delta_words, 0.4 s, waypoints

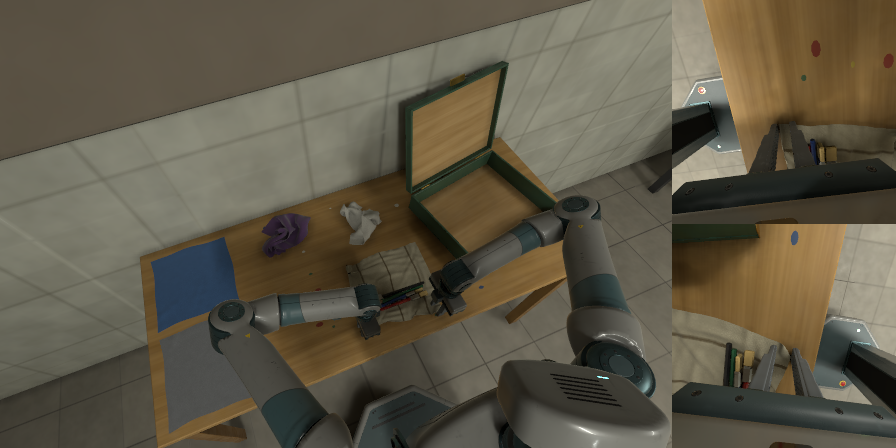R 292 1155 402, 0 100 1, 36 1 -93, 28. L 41 1154 335, -1 100 -1, -36 0 93, 21. Base. Camera 1168, -3 84 54, 100 4 0

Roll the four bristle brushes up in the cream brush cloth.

R left 3 down 1 away 8 tipaway 0 close 10 L left 3 down 1 away 6 tipaway 0 close 10 B500500500
